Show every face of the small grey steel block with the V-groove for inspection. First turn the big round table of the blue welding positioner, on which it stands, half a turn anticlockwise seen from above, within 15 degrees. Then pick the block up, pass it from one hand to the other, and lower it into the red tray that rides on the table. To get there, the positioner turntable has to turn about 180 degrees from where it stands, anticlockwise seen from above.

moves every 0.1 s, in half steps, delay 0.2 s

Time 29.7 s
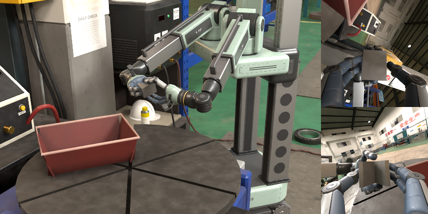C521 R484632647540489409414531459054t500464645i512535647m488535647e477632719 L488633643415494552484408464054t500536646i512465647m488465647e550629632

Lt500495500i500505500m500505500
Lt500499500i500501500m500501500
Lt500489497i500508498m500508498
Lt500479493i500516496m500516496
Lt500472490i500521494m500521494
hold
Lt500473491i500522494m500522494
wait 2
R500500502t500514497i500488498m500488498
R500500504t500501500i500499500m500499500
R498500504t500498500i500502500m500502500
R498500506t500496500i500504500m500504500
Rt500490500i500510500m500510500
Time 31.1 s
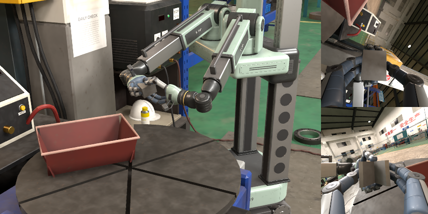C521 R484632647540489409414531459056t500463645i512536647m488536647e477632719 L488633643415494552484408464044t500530645i512469646m488469646e550629632

Rt500481500i500519500m500519500
R500504504t500486500i500514500m500514500
R498502506 L502496500
R493504518 L510498496502500502500
R485506537 L520498489
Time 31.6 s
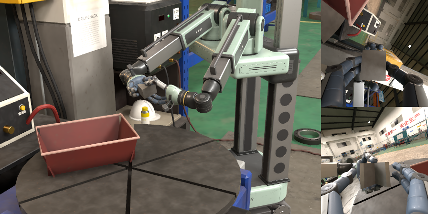C521 R484632648540489409414531459089t500446645i512553647m488553647e477632720 L488633643415494552484408464044t500529645i512468646m488468647e550629632

R471510569 L523498477494498496500
R459512594 L521492463482494489500
R458512600 L498484452463490481500
R463512587 L472476449449486474500
R472508567 L448472448439486470500
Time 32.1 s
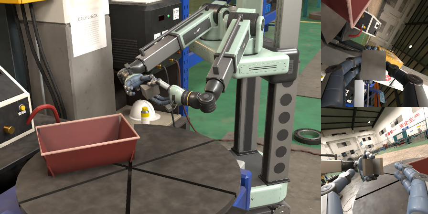C521 R479633660540489409414531459091t500446645i512553647m488553647e472633732 L491633638414500551482407469044t500529645i512468647m488468647e553624628

R480508549 L436466450437486470500t500476491i500525493m500525493
R485506537 L428466453435490470500
R489504528 L424468455433494470500
R489502524 L420472457433498470500
R491502520 L418474459433500470500
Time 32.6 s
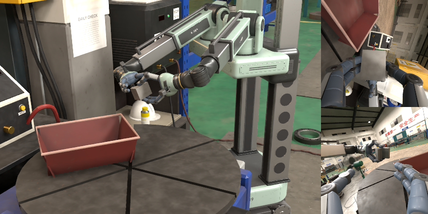C521 R473635673540489409414531459091t500446645i512553647m488553647e469634741 L479628626415540534461408510044t500529645i512468647m488468647e541600628

R495504516 L416476461435504470500
R497504514 L417478463435506468500
R496502512 L415484463437510466500
R496502510 L415490463437512464500
R496502510 L417500465439514462500
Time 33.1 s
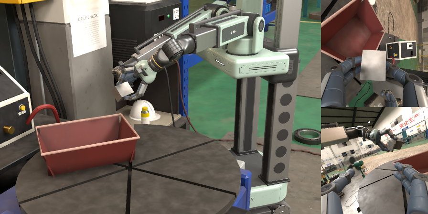C521 R472635676540489409414531459091t500446645i512553647m488553647e467634744 L461624617429570508443436552044t500529645i512468647m488468647e518583632

R496502508 L419510467440516460500
R496502508 L421532469444518460500
R498502508 L427554471450516460500
R498502508 L447574480465512469500
L472584491479506483500
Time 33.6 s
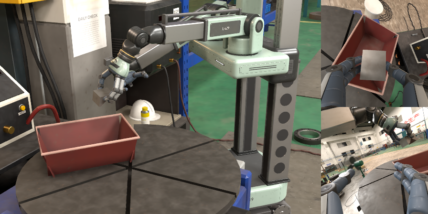C521 R471635678540489409414531459091t500446645i512553647m488553647e467635745 L444628608451585480439484578044t500529645i512468647m488468647e490580637

L492574498
R500500504 L502558502
L504530504
hold
hold
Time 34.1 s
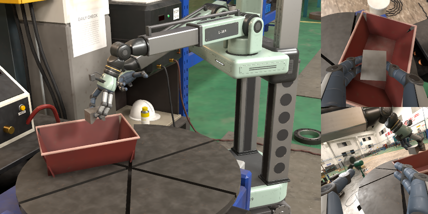C521 R470635679540489409414531459091t500446645i512553647m488553647e466635746 L438644606459587471442500581044t500530645i512469647m488469647e483592639

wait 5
L502494500
hold
hold
hold
L502512504
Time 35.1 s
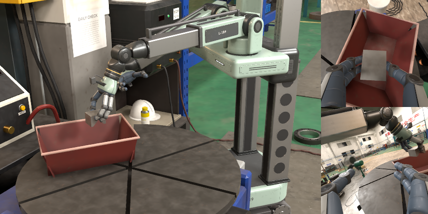C521 R470635679540489409414531459091t500446645i512553647m488553647e466635746 L439644605459587471442500581044t500530645i512469647m488469647e484592638

L502532504
L500562506
L498582506
L498598506
L500602504
